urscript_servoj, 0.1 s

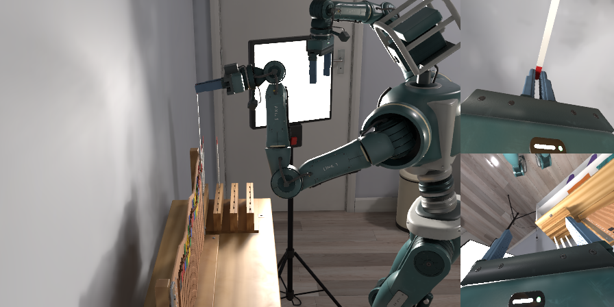R joints 145 12 -103 83 -37 97 -112, 352 -6 427, 0 0 -100, 0 100 0, 110. L joints 61 27 -2 114 -2 -98 16, 544 410 466, 87 46 -18, -47 88 0, 10. Torso joints 432. Base. Camera -302 1728 849, 47 -81 -35, -87 -49 -3
servoj([2.5254, 0.2140, -1.8001, 1.4541, -0.6527, 1.6992, -1.9506]) # right
rq_move(0) # right
servoj([1.0592, 0.4788, -0.0394, 1.9864, -0.0338, -1.7148, 0.2717]) # left
rq_move(232) # left
set_torso([0.432])
set_base([0.000, 0.000, 0.0000])

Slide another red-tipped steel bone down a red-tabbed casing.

servoj([2.5258, 0.2148, -1.7999, 1.4550, -0.6525, 1.6992, -1.9503]) # right
servoj([1.0611, 0.4848, -0.0306, 1.9479, -0.0263, -1.6737, 0.2666]) # left
rq_move(255) # left
